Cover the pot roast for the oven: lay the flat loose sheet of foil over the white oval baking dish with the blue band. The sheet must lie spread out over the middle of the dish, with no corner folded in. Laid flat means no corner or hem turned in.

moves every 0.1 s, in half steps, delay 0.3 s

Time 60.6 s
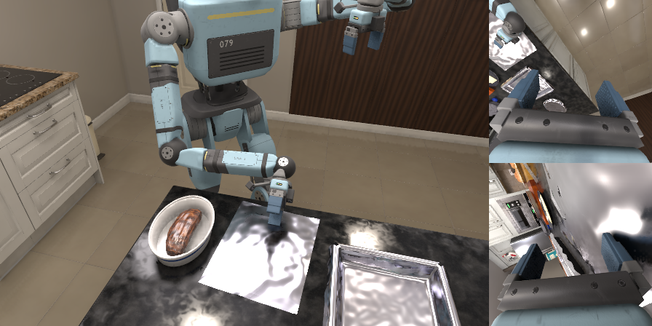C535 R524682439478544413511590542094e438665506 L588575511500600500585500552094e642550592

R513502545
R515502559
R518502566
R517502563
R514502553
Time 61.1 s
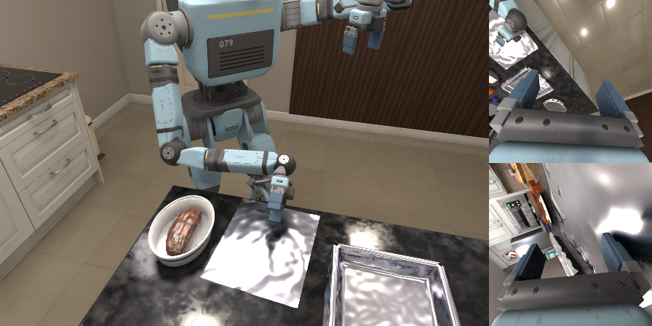C535 R526682446478544413511590542094e439667509 L588575511500600500585500552094e642550592

R512500542
R508488530
R508476527499500502460
R513468541494500501460
R521466558491502503460e527514543
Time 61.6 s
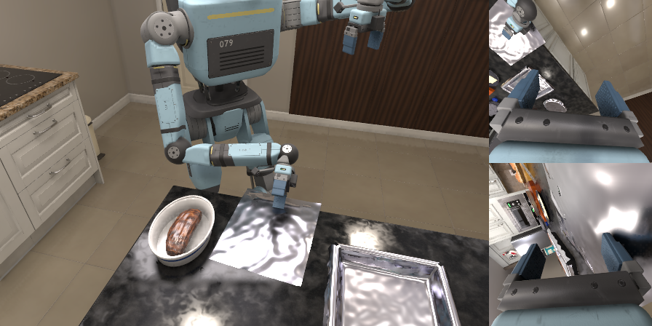C535 R529682461478544413511590542094e441670515 L588575511500600500585500552094e642550592

R526474571485504504500e538526582
R529486578478504507473e539528602
R526508579475504507500e535522604
R524532570477504506500e525510576
R519556554478504507500e518502534
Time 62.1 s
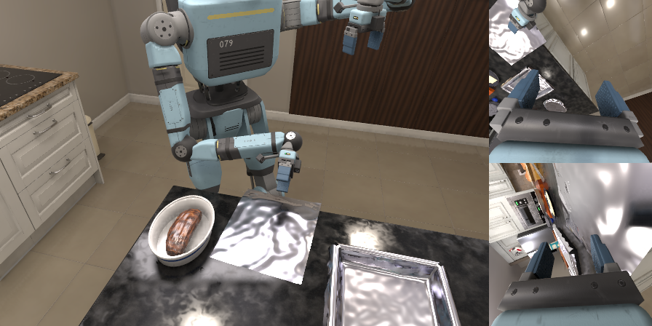C535 R534674475475535410509594534054e448674530 L588575510500600500585500552094e642551592

R510570531477504509500e513496502
R502570511477504509500e513496492
R498558499479504505500
R499544494483502503500
R499530494488502504500
